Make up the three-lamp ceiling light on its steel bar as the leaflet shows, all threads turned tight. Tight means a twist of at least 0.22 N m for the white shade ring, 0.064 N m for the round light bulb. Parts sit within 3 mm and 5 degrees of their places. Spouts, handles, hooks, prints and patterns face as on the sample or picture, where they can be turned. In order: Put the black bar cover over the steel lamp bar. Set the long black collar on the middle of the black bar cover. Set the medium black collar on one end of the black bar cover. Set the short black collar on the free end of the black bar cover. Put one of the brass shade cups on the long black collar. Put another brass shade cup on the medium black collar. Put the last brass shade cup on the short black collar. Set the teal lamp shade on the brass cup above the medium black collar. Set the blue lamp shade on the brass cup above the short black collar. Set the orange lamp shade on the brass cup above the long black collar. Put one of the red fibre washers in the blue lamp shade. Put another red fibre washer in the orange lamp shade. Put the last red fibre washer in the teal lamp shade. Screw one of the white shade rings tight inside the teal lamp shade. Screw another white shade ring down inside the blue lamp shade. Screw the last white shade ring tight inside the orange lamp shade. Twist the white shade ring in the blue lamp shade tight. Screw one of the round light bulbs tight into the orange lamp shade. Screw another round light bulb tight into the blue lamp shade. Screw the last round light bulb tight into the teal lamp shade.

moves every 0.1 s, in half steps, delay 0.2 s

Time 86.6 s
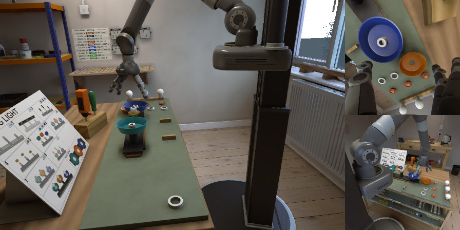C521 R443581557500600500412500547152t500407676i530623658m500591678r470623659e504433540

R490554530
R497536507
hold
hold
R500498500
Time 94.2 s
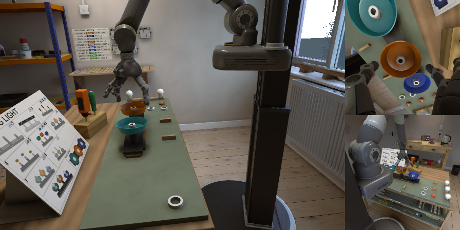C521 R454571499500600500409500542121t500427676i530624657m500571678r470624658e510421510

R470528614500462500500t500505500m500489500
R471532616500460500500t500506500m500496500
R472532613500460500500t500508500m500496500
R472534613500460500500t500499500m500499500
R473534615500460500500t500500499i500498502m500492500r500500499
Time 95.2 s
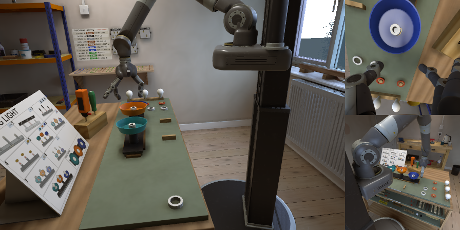C521 R440584558500600500404500471093t500439676i530625657m500555678r470621660e504439549

R472532611500462500500t500504500i500499500m500497500
R473530607502464502500t500501500i500501498m500504500r500505496
R479526588502468502500i500503497
R485518563500478502500i500503497
R492508529500490502500r500501499
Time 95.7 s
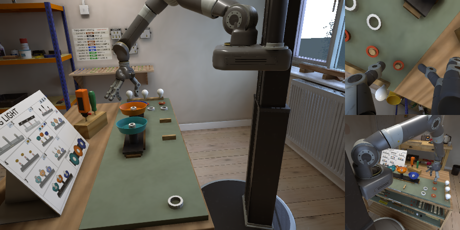C521 R432593588501600500421500439088t500442676i530620661m500553678r470623659e504457567

R497502509502496502500i500503497
Ri500503497
Ri500503497
R500502500t500503500i500507494m500496500
R500514500t500511500i500508493m500488500
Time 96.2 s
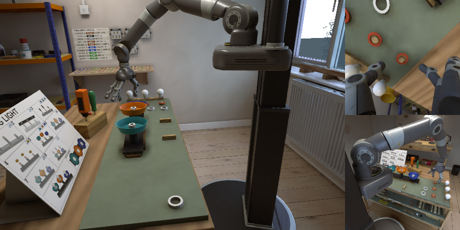C521 R430595594500600500426500433090t500442676i530617664m500555678r470625657e504464571

R500528498
R500542498t500511500m500488500
R500550500t500511500m500488500
R502544500t500512500m500488500
R500530500t500512500m500487500
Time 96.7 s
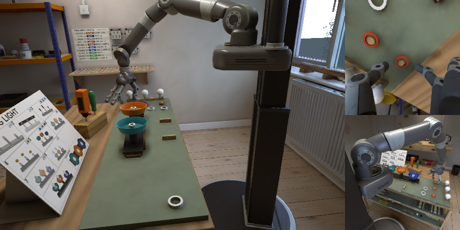C521 R430602594500600500426500433065t500453676i530621660m500542678r470625657e503468571

R500518500t500513500m500494500
R500508500t500506500m500494500
Rt500506500
R500506500t500504499i500503497m500492498r500499501
Rt500509497i500499500m500486495r500495505
Rt500512496i500495504m500480493r500493506
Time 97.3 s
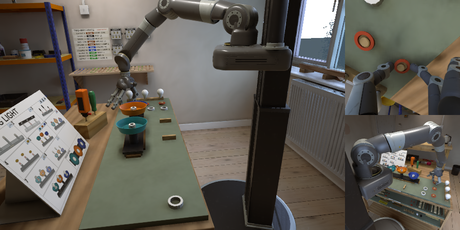C521 R430608594500600500426500433040t500466677i530621660m500530679r470625657e501473571

Ri500493505r500491507
Rt500512497i500495504r500491507
Ri500497502r500494504
Ri500499500r500497502
R500500498
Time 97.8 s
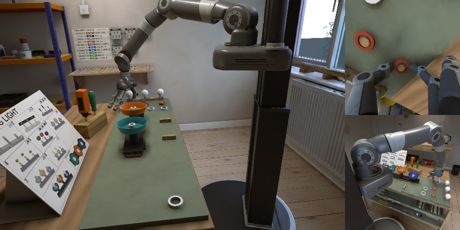C521 R430608594500600500426501433037t500467676i530610669m500528678r470612668e501474571

R500482498i500496502
R501458496i500493504r500502498
R509428476i500492505
R519412451
R528424417e522406472
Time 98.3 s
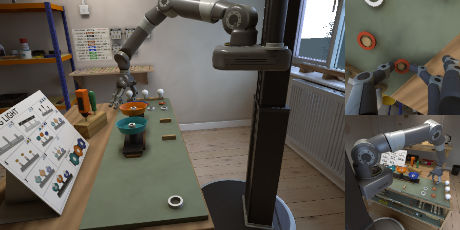C521 R431602593500600500426500433037t500467676i530604672m500528678r470604673e503465570

R538446391
R541462381
R541466379
R543466378
R543468380
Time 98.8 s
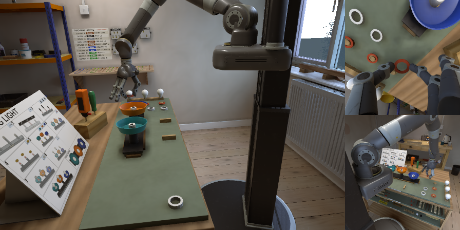C521 R439586570499600501426500433037t500467676i530600675m500528678r470602674e507445562

R541478383498498498500
R538494391
R524522430
R510542470
R503534491
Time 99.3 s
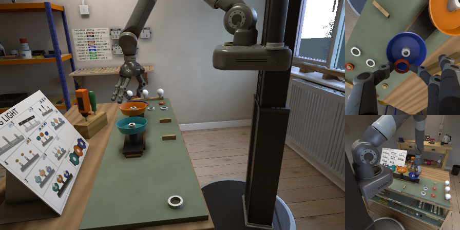C521 R450579538499600500427500432037t500467676i530600675m500528678r470602674e509430545

hold
hold
hold
R498512502
R498522502
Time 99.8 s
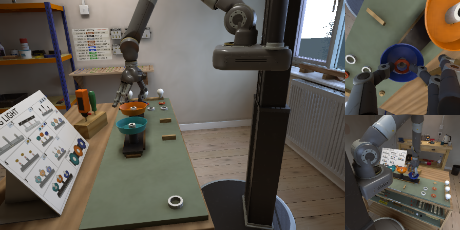C521 R452585533500600500427500432037t500467676i530600675m500528678r470602674e505433543

R500524502
R500520500
R500512500
hold
R500500500
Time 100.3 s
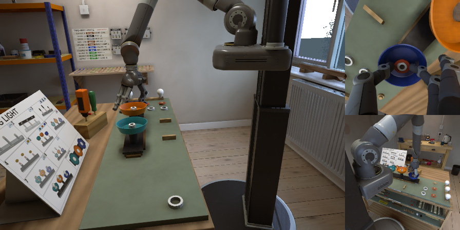C521 R452590534500600500427500432037t500467676i530600675m500528678r470602674e503437543

hold
Rt500509497m500486496r500505497
R500502500t500503499m500495499r500502499
Rt500499500m500501500r500501500
R500504500t500498500m500502500
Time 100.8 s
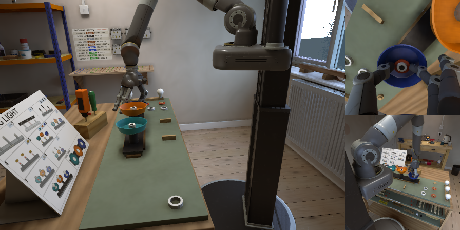C521 R451591534500600500427500432037t500467676i530600675m500528678r470603674e502437543

Rt500497500m500503500r500499500
Rt500496500m500505500r500498501
R498500500t500493500i500512492m500510500r500511493
R500490500t500492500i500518488m500512500r500516490
R500478498t500493500i500518487m500512500r500512492
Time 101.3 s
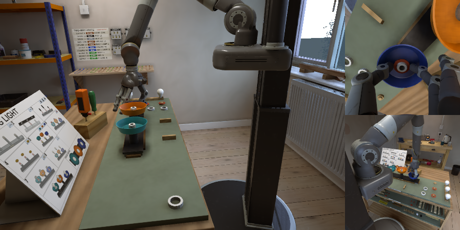C521 R452591534500600500427500432042t500464676i530600675m500529678r470602674e502437543

R500470498t500498500i500514490m500509500r500507494
R498466500t500501500i500509493m500502500r500505496
R500478500t500502500m500497500r500505495
Rt500502500i500502498r500506495
Rr500505496
